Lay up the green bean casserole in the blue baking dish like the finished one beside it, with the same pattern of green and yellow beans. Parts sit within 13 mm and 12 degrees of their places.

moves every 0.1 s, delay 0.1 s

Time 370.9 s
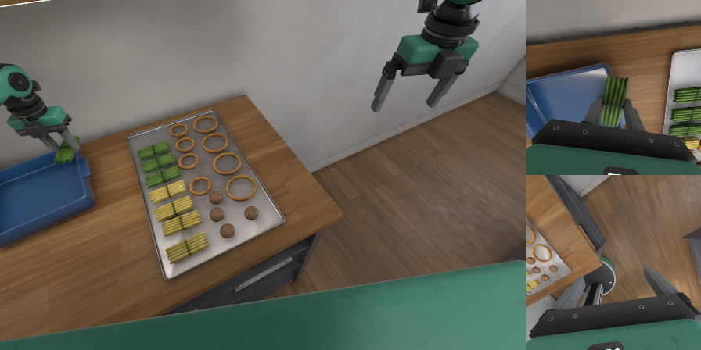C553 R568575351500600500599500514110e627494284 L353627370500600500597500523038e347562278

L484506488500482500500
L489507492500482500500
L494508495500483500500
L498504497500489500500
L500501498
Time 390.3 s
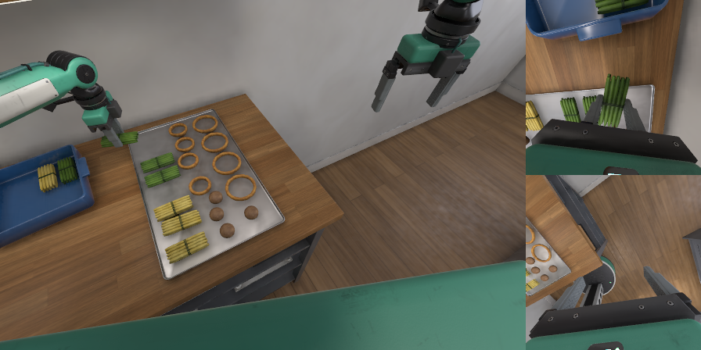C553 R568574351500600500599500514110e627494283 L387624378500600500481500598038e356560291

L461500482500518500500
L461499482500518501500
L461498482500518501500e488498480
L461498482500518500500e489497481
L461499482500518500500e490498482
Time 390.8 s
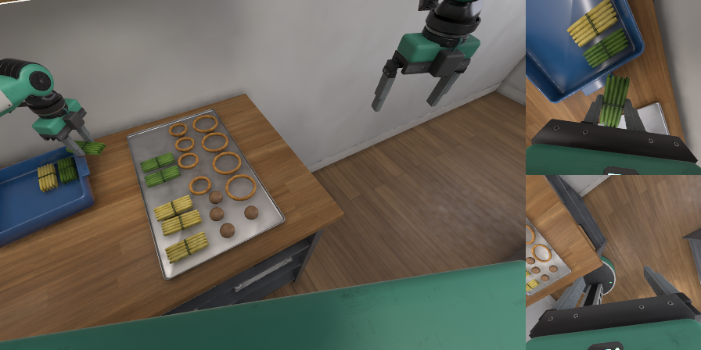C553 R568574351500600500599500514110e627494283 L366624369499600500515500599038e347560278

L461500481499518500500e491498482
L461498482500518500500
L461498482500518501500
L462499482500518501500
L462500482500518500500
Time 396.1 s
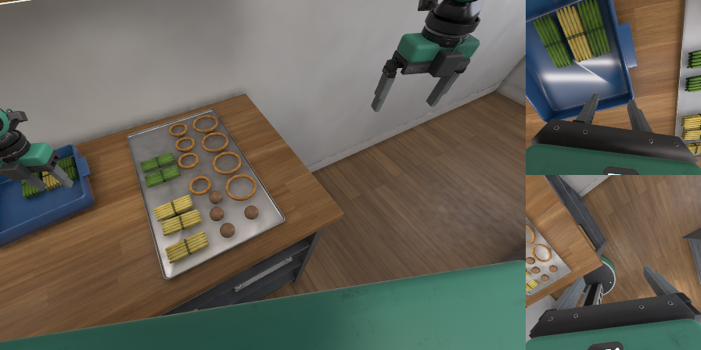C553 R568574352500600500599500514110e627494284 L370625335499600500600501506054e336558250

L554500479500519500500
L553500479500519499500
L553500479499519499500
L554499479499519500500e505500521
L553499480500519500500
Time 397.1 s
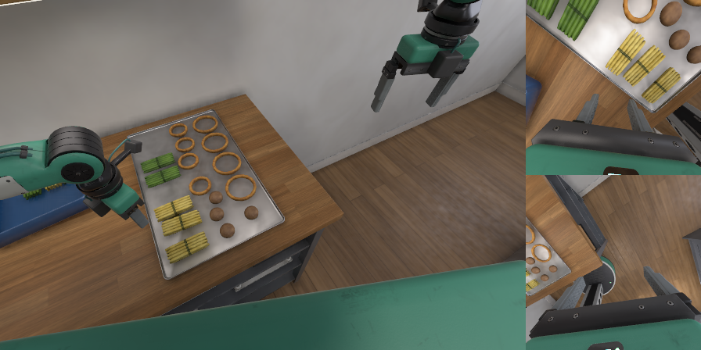C553 R568574352500600500599500514110e627494284 L424625315499600501582501443054e342561269

L551502479500519499500
L545508482500519500500
L536514485500519500500
L524517490500518499500
L512516494500517499500
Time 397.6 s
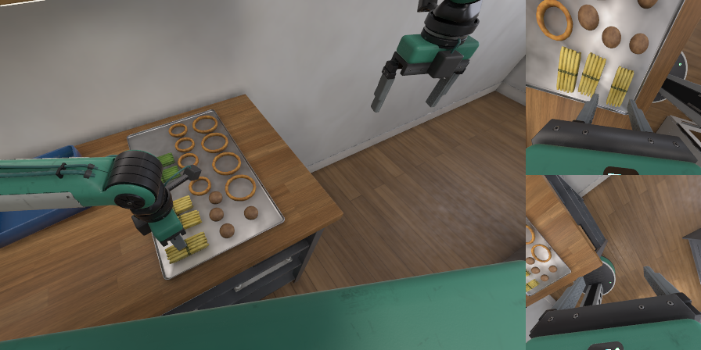C553 R568575351500600500599500514110e626494284 L448631305499600500554501416054e357567292

L504512497500511500500
L500506498500504500500
L500501499
hold
hold
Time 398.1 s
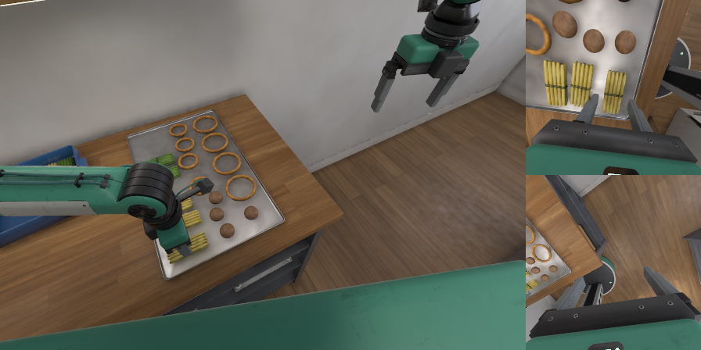C553 R568575351500600500599500514110e626494284 L449634305499600500545500411054e359569293

hold
hold
L499500499
L498500499
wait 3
L500508498500498499497
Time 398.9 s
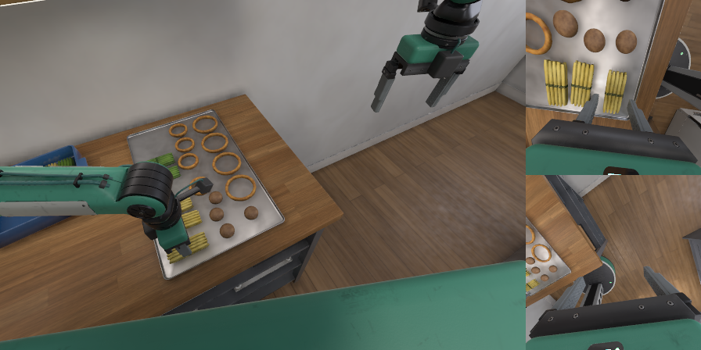C553 R568575351500600500599500514110e626494284 L449634305499600500545500411054e358569293

L501516497500497499500
L500518497500498500497
L500516498500499500500
L500513499500500500497e502504501
L500509499
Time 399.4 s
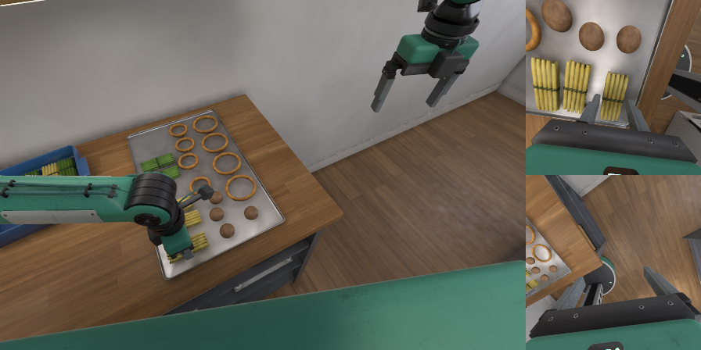C553 R568575351500600500599500514110e627494284 L449642304500600500548500412045e359574292

L500504499500500500497
hold
L500499499500500500497
hold
L500498499500500500497
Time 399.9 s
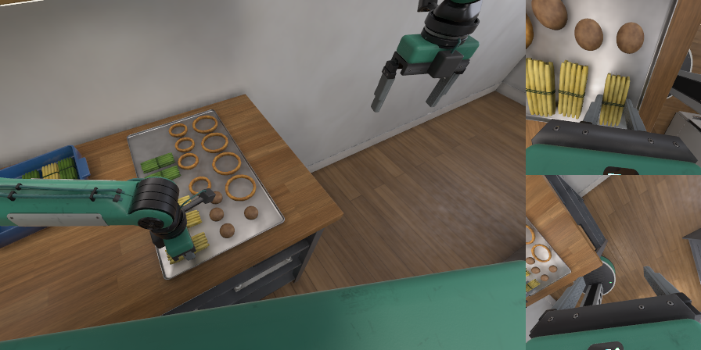C553 R568574351500600500599500514110e626494284 L449644304500600499548500412039e359574293

L499489499
L499479500501500500500
L495469501
L488464502500499500500
L473466507500493500500
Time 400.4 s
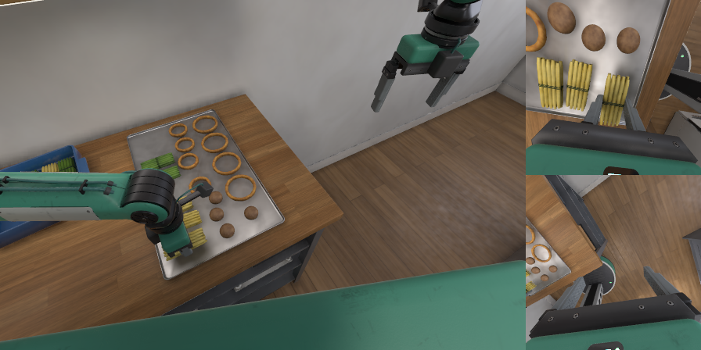C553 R568574351500600500599500514110e626494284 L449636304500600500548500412038e358570292

L461474510500486500500
L452485512500483500500
L448493514500483500500e473489453
L447498515500483500500e477491454
L448499515500483500500e482494458
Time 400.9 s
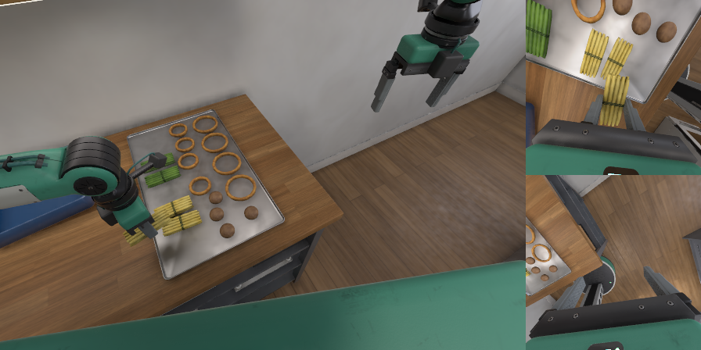C553 R568574351500600500599500514110e627494284 L428625310500600500567500426038e344561273

L448500514500483500500e486497461
L448499514500483501500e488497465
L448499514500483501500e492498471
L448499515500483501500e494498476
L448500515500483500500e496498480
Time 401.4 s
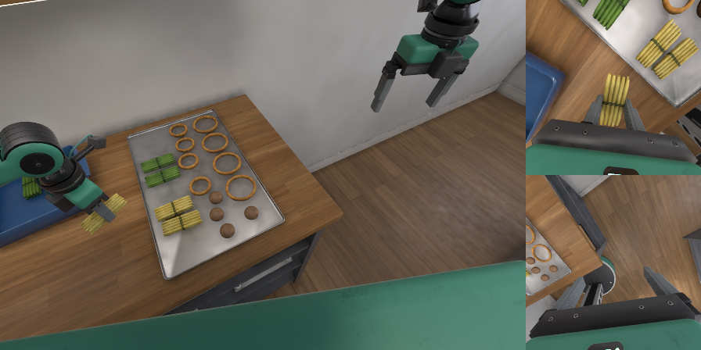C553 R568575352500600500599500514110e627494284 L400625319501600500587499451038e336559252

L449500515501483500500e497497484
L449499514501483501500
L449498514500483501500
L449498514500483500500
L449499515500483500500
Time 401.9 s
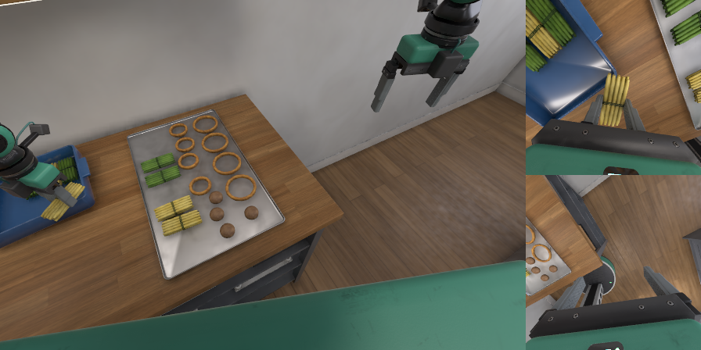C553 R568574352500600500599500514110e627494284 L372625327501600500598499480038e335558243

L448500515500483501500
L449499515500483501500
L449499514501483501500
L450499514501483501500e501497512
L449499515500483501500e503497516
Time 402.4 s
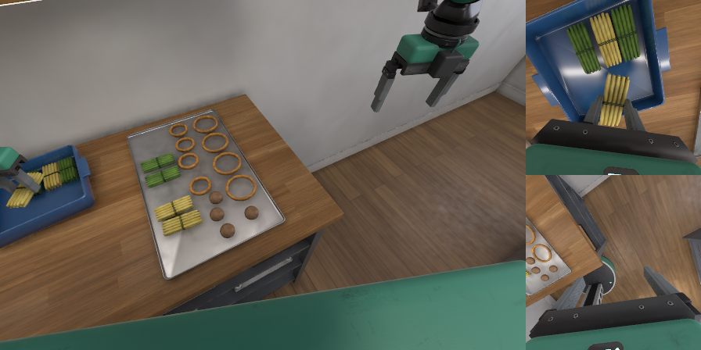C553 R568574352500600500599500514110e627494284 L344625335501600500599499512038e335558243

L450499515500483501500
L456503513500483500500
L463506511501483501500
L474508507501483501500
L484509504500485501500
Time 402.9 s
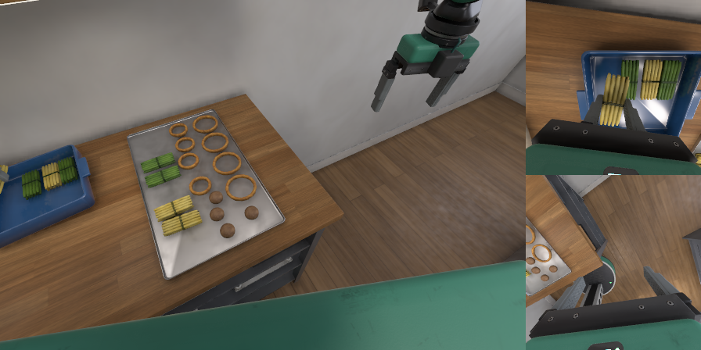C553 R568574352500600500599500514110e627494284 L319627343501600500590499543038e337558252

L493507502500491501500
L499504501
hold
L501499499500500500500
hold
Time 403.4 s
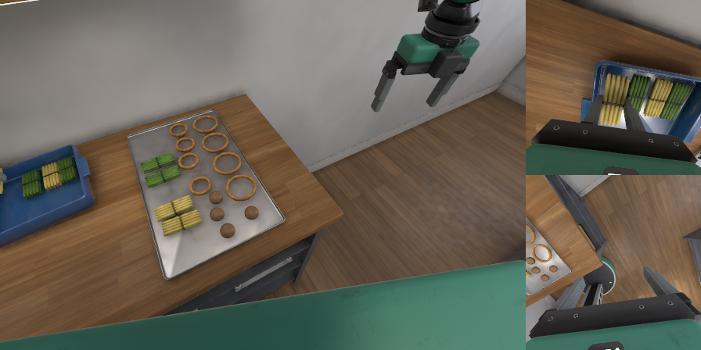C553 R568574351500600500599500514110e627494284 L314630344500600500583500555038e338560255

hold
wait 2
L502498499
L503498499
hold
hold
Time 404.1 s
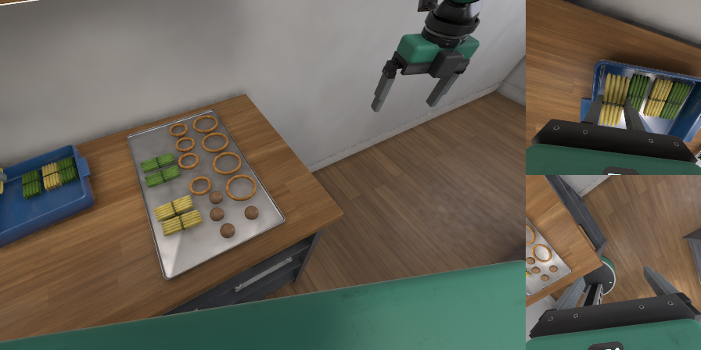C553 R568574351500600500599500514110e627494284 L315630344500600500583500556038e338560255

L501498499
hold
L501502499
L501510500
L501517500
L500519499
L501517499
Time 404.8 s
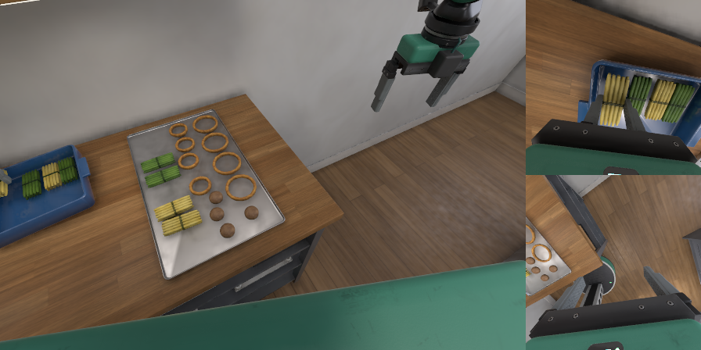C553 R568574351500600500599500514110e627494284 L315634344500600500583500556038e338561256

L501514499
L501510499
L501507499
L501504500500499500504
hold
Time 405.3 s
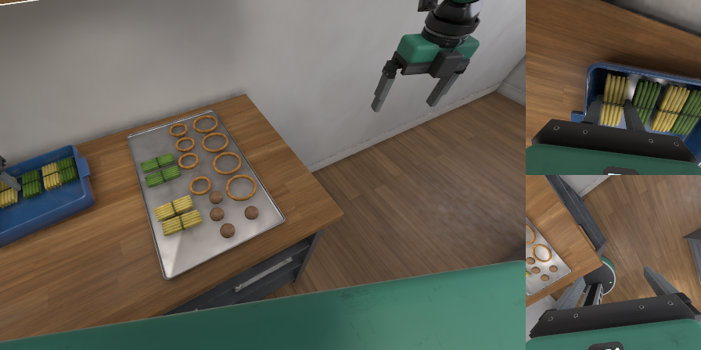C553 R568574351500600500599500514110e627494284 L315642344500600500583500556038e338564257

hold
hold
hold
hold
L501489499
L501478499500500501500
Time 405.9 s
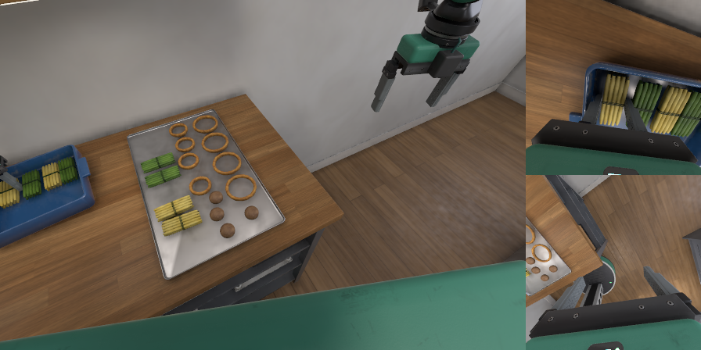C553 R568574351500600500599500514110e627494284 L315642344500600500583500556042e339564257

L503467498e498487495
L509463497500502500503
L524467495500508500500
L540477493500514500500
L549487492500517500500
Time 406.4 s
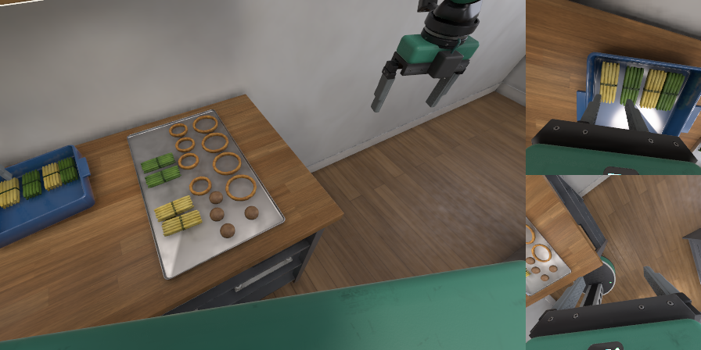C553 R568574351500600500599500514110e627494284 L324626343499600500588500547045e336559251

L552494491500518500500
L553498490500519500500
L553499490499518500500e499498497
L553500490499518499500e500496501
L553500491500518499500
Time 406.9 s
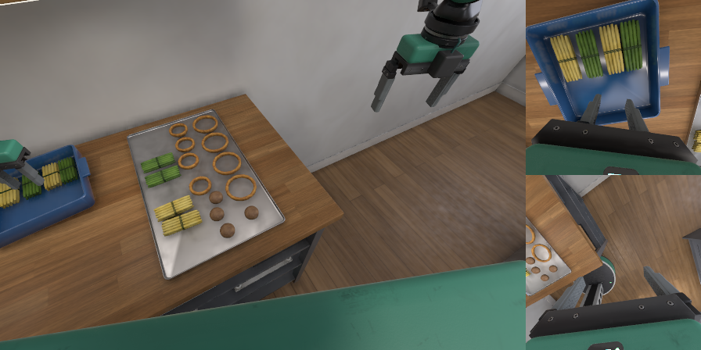C553 R568574352500600500599500514110e627494284 L349624338499600500598501518045e336558247

L553500491500518500500
L553500491500518500500
L553499490499518499500
L553499490499518499500
L552499491500518500500
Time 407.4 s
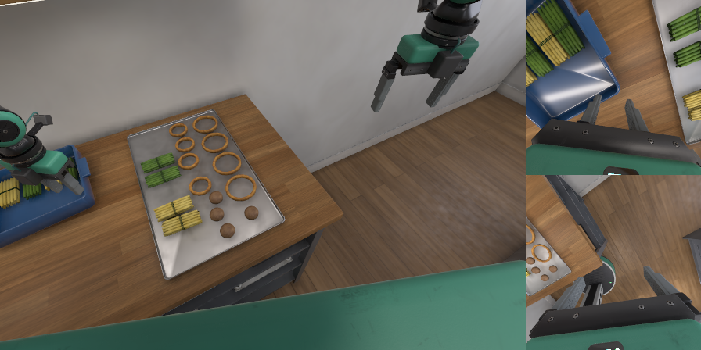C553 R568574352500600500599500514110e627494284 L377625334499600500599501485045e336558250

L552500491500518500500e506499523
L552500490500518499500
L552499490500518499500
L552499490500518500500
L552499491500518500500
